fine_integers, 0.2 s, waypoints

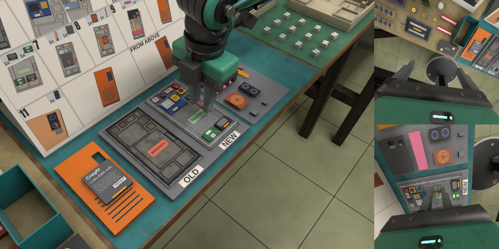R 483 -247 44, 0 0 -100, -97 24 0, 23. L 498 183 235, 0 0 -100, 0 -100 0, 110. Camera 306 128 467, 31 -56 -77, -87 -49 1
48326,-24669,4438,19338,-24757,-72,2333,49833,18264,23464,-31405,2,23,11000

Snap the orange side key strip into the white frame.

47865,-26634,4049,19308,-24713,-71,2079,49864,18292,23424,-31405,0,14,11000
